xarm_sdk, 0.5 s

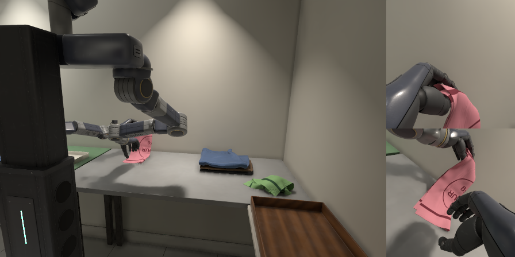R 497 11 864, 33 1 -94, 94 3 33, 46, tips 15 17 124, 21 77 125, 4 78 125, -13 78 121, -28 79 109. L 735 35 962, 40 -84 -38, -77 -8 -63, 0, tips 19 -48 120, 22 -60 126, 4 -48 122, -13 -49 122, -27 -51 110. Base. Camera -605 -515 1259, 97 14 -21, 15 -99 2
right.set_servo_cartesian([497.3, 10.9, 864.4, 160.6, 0.1, 92.0])
right.set_gripper_position(405)
right.move_thumb(14.7, 16.7, 124.4)
right.move_index(21.4, 77.3, 124.9)
right.move_middle(3.8, 77.6, 125.0)
right.move_ring(-12.7, 77.7, 121.5)
right.move_little(-27.9, 79.3, 109.0)
left.set_servo_cartesian([734.9, 34.7, 961.6, -120.7, -42.5, -132.6])
left.set_gripper_position(0)
left.move_thumb(19.1, -48.4, 120.3)
left.move_index(22.5, -59.8, 126.4)
left.move_middle(4.2, -48.0, 122.4)
left.move_ring(-12.7, -49.0, 121.7)
left.move_little(-27.4, -51.3, 109.6)
base.move(0.0, 0.0, 0.0)

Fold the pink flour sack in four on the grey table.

right.set_servo_cartesian([492.5, 11.2, 866.9, 160.2, 0.0, 92.1])
right.move_thumb(14.8, 16.6, 124.4)
right.move_index(21.4, 77.4, 124.9)
right.move_middle(3.9, 77.7, 125.0)
right.move_little(-27.8, 78.8, 109.0)
left.set_servo_cartesian([729.2, 34.8, 965.8, -120.3, -42.3, -132.9])
left.move_thumb(20.1, -71.4, 106.9)
left.move_index(19.8, -35.5, 116.0)
left.move_middle(5.1, -44.5, 120.2)
left.move_ring(-12.7, -48.9, 121.7)
left.move_little(-27.1, -52.1, 109.6)
base.move(-2.9, 0.0, 0.0)
